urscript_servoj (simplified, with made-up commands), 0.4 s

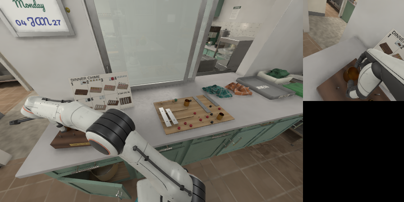R joints -55 39 64 -43 59 36, 554 606 1004, -4 2 -100, 96 27 -3, 30, tips 23 30 159, 24 99 156, 9 64 89, -15 60 80, -31 60 72. Torso joints 486. Base. Camera 25 141 1563, 75 -17 -64, -21 -98 0
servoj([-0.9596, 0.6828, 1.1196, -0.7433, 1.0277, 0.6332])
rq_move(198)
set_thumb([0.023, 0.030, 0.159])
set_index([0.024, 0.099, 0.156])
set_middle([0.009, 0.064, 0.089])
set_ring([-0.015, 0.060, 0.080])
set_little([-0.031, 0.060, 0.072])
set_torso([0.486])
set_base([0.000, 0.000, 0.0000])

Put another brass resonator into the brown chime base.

servoj([-0.9603, 0.6860, 1.1380, -0.7451, 1.0040, 0.6544])
rq_move(227)
set_thumb([0.023, 0.037, 0.157])
set_index([0.024, 0.093, 0.155])
set_middle([0.009, 0.063, 0.089])
set_ring([-0.015, 0.061, 0.080])
set_little([-0.030, 0.059, 0.073])
